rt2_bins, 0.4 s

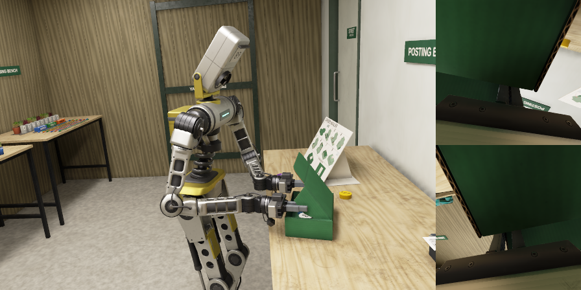R 461 -186 918, 100 2 2, -2 100 2, 13. L 450 41 919, 100 7 2, -7 100 -1, 2. Base. Camera 641 -1360 1476, -38 89 -25, 93 37 -8

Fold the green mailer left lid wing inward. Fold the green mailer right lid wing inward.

0 96 122 129 119 133 141 222 128 124 128 118 128 145 255 128 128 128
